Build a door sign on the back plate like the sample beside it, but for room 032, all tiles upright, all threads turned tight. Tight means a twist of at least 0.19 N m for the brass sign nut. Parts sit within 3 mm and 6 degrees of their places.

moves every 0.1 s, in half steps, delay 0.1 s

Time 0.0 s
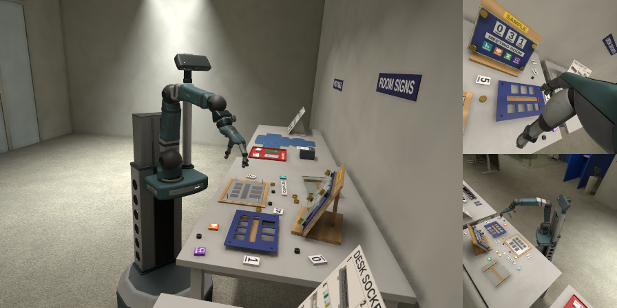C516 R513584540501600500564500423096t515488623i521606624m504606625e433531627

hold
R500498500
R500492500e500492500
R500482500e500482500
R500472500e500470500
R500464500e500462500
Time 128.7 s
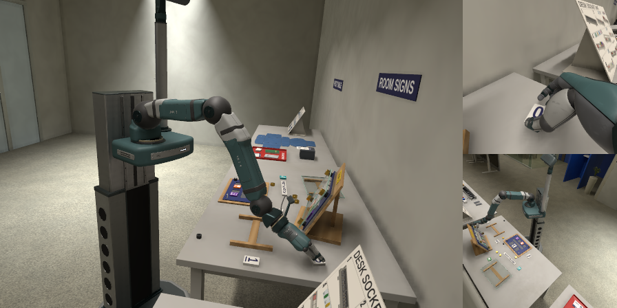C516 R581637467573566517522500403030t515515625i515578625m506544574e493531511

hold
hold
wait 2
R500502500
R496520501
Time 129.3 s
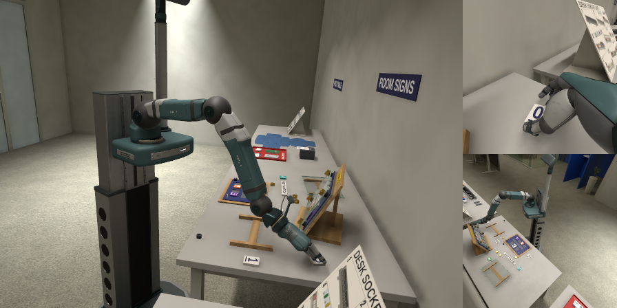C516 R581637467573566517523500403040t515509625i515585625m506544574e493531511

R494534501
R496530501
hold
hold
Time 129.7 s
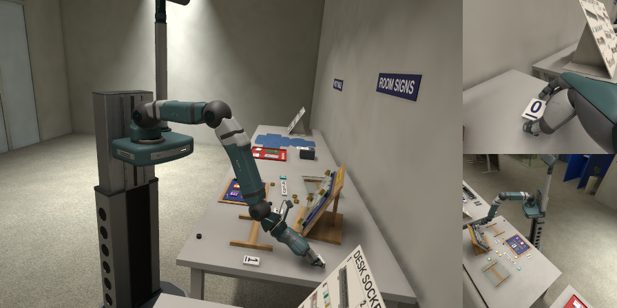C516 R581642467573566517522500403040t515509625i515585625m506544574e494535511

hold
Rt499506500i500495500
hold
Rt499506500i500495500
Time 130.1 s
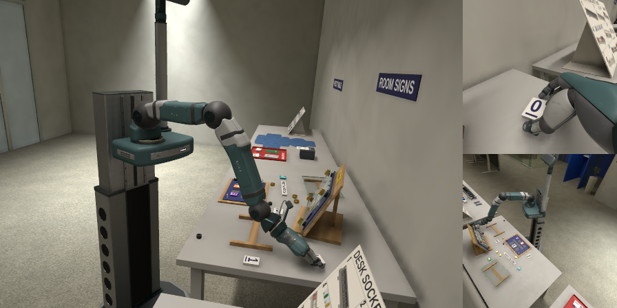C516 R581642467573566517522500403035t516512625i515581625m506544574e494535511

Ri500495500
Rt499503500i500495500
Rt499503500i500495500
Rt500501500i501499500
Rt500505499i501495499m500500499
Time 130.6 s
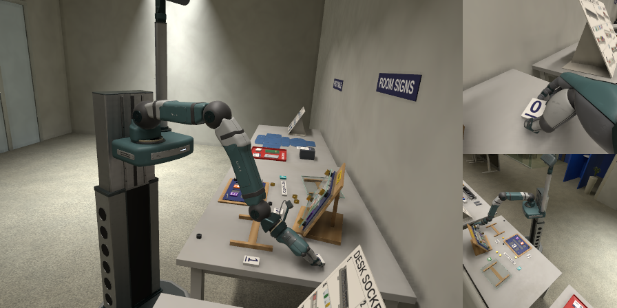C516 R581642467573566517522500403031t516514625i515577625m506544574e494535511

Rt500509499i501491499m500500497
Rt500510499i501490499
R500500500500500502500t500512499i501489499m500500497
R502498498497494516500m500500497
R504496499492484529500m500500497
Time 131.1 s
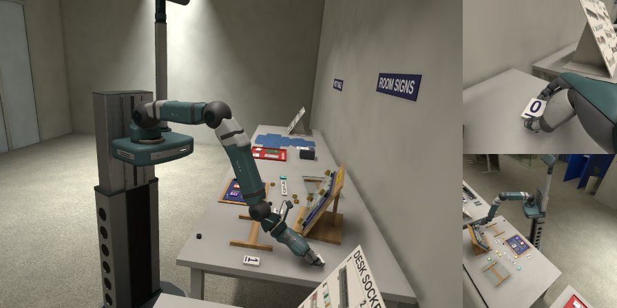C516 R581642467571569518524500403029t516515625i516576626m506544570e494534511

R506496499486476540500m500500497
R508494500483468546500
R510496500481462547500m500500497
R510496500480458543500
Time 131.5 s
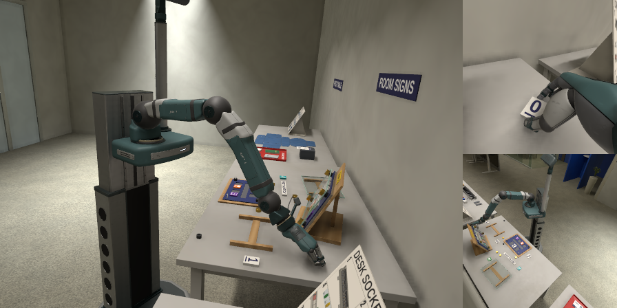C516 R581642467542588521544500410029t517516625i516576626m506544567e494531511

R508498500481462533500m500500497
R504498501485470524500
R502500500491482513500
R497500504m500501499
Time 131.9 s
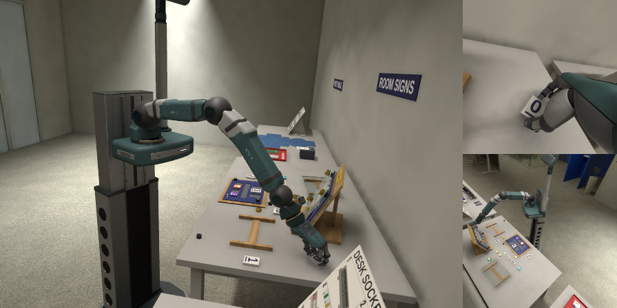C516 R581641467522596518562500422029t516516625i516576626m506544564e494532512

R481496525500496502500
R460488549
R444480571500494500500
R435476583500494500500
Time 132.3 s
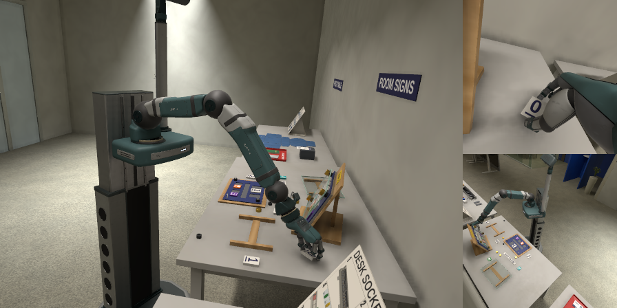C516 R574639475521596518564500423030t516516625i516576626m506545563e493522514

R436476592502492502500
R437476596502490502500
R444478601502488502500
R447478604502486502500
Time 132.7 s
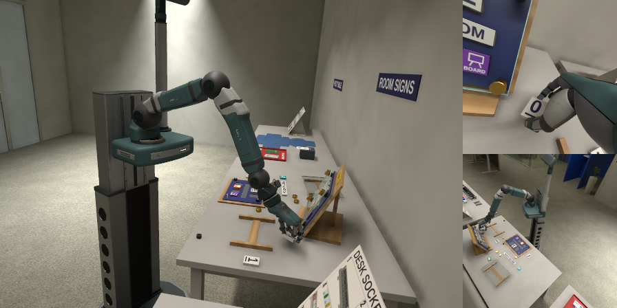C516 R561635494519596519569501428030t515516625i516576626m506545563e491508522

R457480608502484502500
R466482612500482502500
R480486616500478502500
R492488619500476500500
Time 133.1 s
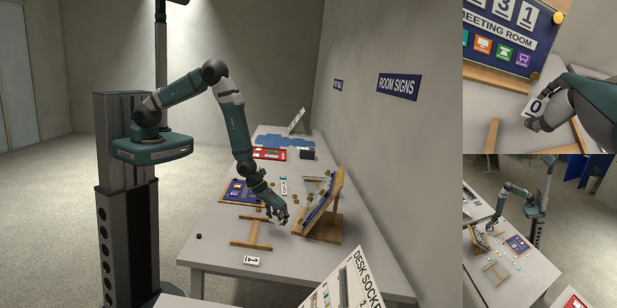C516 R553631516515597521578502437030t515516625i516576626m506545563e489499531

R497490620500476500500
R497490622500476500500
R497492622502476498500
R497492622502476498500
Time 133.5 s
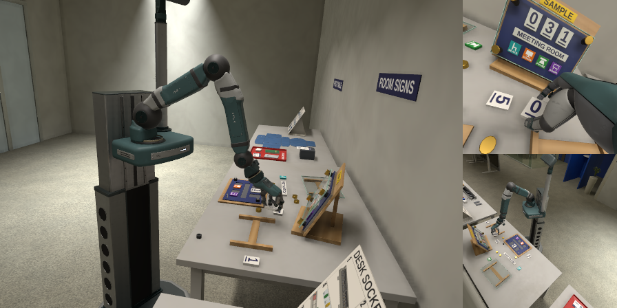C516 R552629540512597523587501451030t515516625i516576626m506545563e490496544

R495492621503476496500
R491492620503476496500
R489492620503478496500
R487494620505478497500
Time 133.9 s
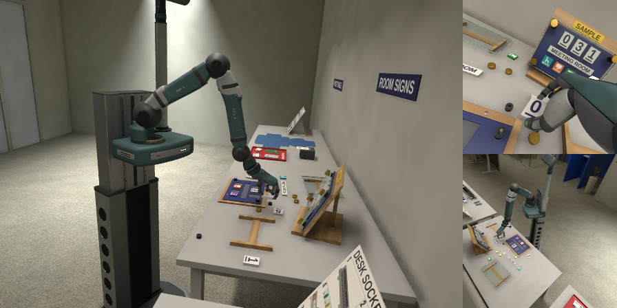C516 R551628563510596526594499467030t515516625i516576626m506545563e490494556

R487498620505478495500
R485502619505478497500
R483506619507480497500
R482512617508482500500t502511498
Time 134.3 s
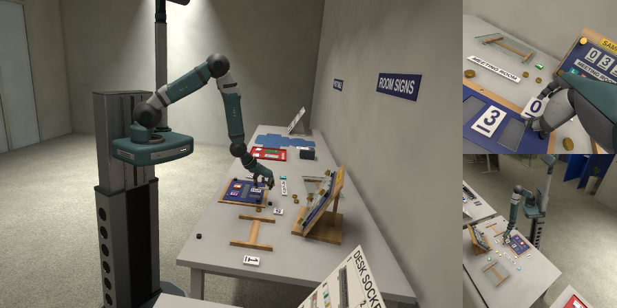C516 R548628587508595530598498481030t515516625i516576626m506545563e490495569

R482522615510486502500
R485530611509488504500
R488532593509492504500
R493530570507496503500
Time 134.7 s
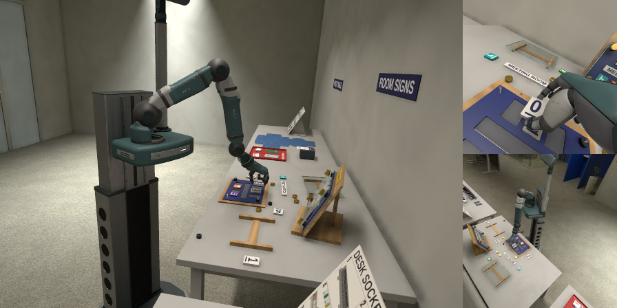C516 R545633609503593536599501490029t517516624i515576626m506545563e490501580

R497518538506498503500
hold
R497500504
hold
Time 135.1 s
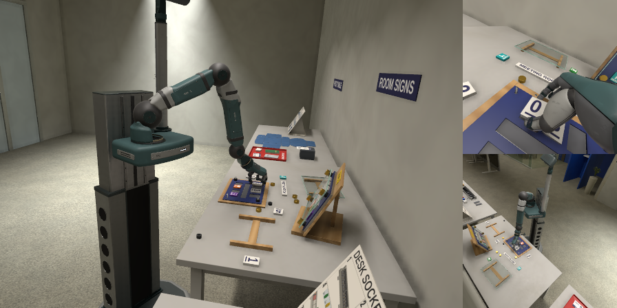C516 R544636614502592538600502490029t517516624i515576626m506545563e491503583

hold
hold
R501504496501500496500
R503508494499498494500
R501512496
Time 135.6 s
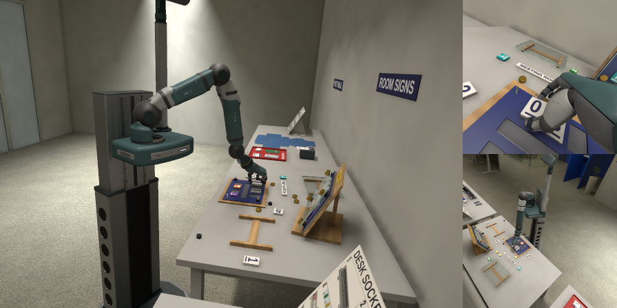C516 R544636613503592539600501491029t517516624i515576626m506545563e491504583

R500510498
R498506500
R498502500
R496500501
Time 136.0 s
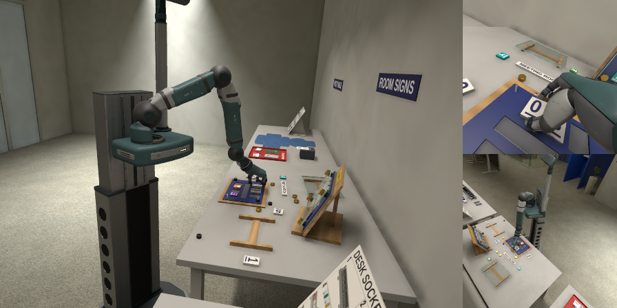C516 R544638613504592538600500491029t517516624i515576626m506545563e492506584

R496500501
R497500504499500504500
R501502504499500506500t500510499i501488498
R503502507
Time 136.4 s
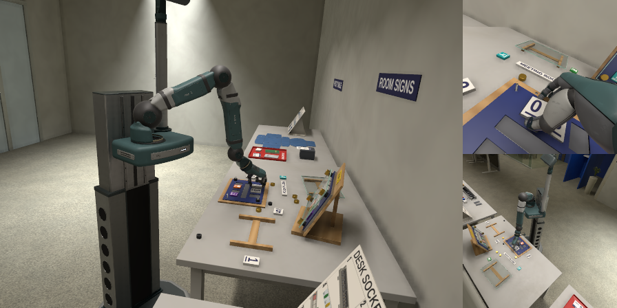C516 R544638613502592538600501491029t517517624i515577626m506545563e492506584

R501502506
hold
hold
R500502500
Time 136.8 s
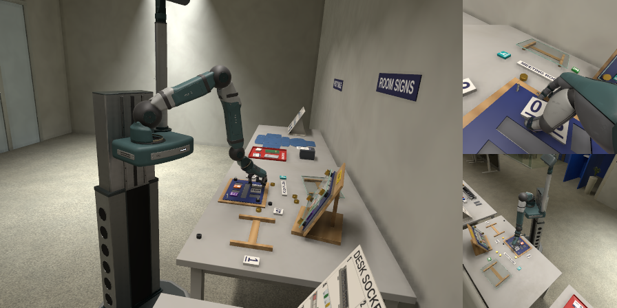C516 R545638614502593538600502491029t517516624i515576626m506545563e492506584

hold
hold
Rt500508499i501491499
Rt500503500i500497500
Rt500499500i500501500
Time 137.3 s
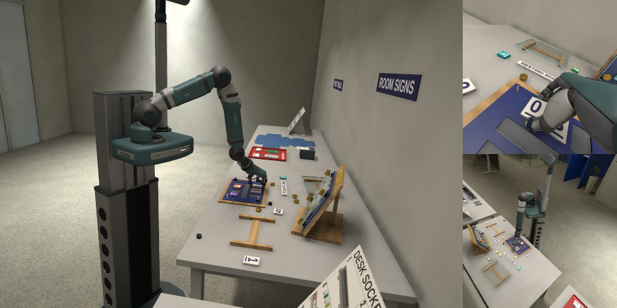C516 R545638614502593538600502491030t516515624i515576626m506545563e492506584

Rt500497500i500503500
Rt500495500i500505500
hold
Rt500498500i500504500
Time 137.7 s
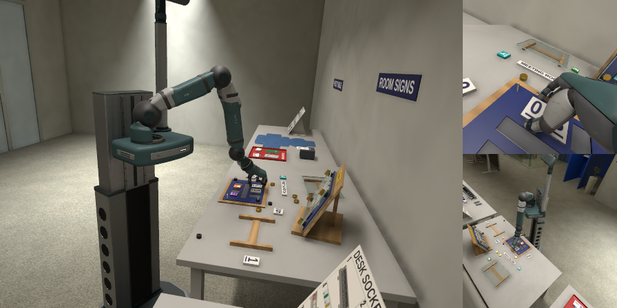C516 R544638614502593538600502491036t516511624i515579625m506545563e492506584

Ri500504500
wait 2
R500496500
R500482500i499502500
R500468500m500499502
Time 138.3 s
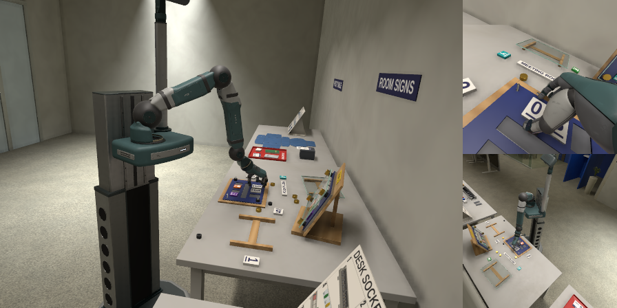C516 R544638614501593538600502491038t516510624i515583625m506545563e491505584

R500472500t499501500m500499506
Ri500499500m500498507
Rm500499507
Rm500500505
